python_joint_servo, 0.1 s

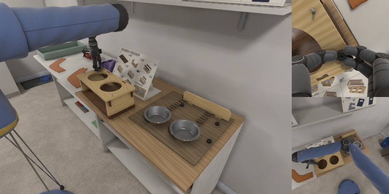R joints 89 2 -97 75 -83 0 122, 798 173 157, 0 0 -100, 75 66 0, 12, tips 0 -19 158, 15 16 160, -15 17 160. Torso joints 783. Base. Camera 55 -794 685, 68 48 -56, 58 -82 0
arm.servo_j([1.547, 0.038, -1.688, 1.315, -1.452, -0.002, 2.133])
arm.gripper.move(0.012)
arm.move_thumb(0.000, -0.019, 0.158)
arm.move_index(0.015, 0.016, 0.160)
arm.move_middle(-0.015, 0.017, 0.160)
torso.move(0.783)
base.move(0.000, 0.000, 0.000)

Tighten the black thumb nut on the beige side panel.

arm.servo_j([1.526, 0.035, -1.669, 1.304, -1.465, -0.023, 2.551])
arm.gripper.move(0.000)
arm.move_thumb(0.000, -0.014, 0.156)
arm.move_index(0.015, 0.012, 0.159)
arm.move_middle(-0.015, 0.011, 0.158)
torso.move(0.789)
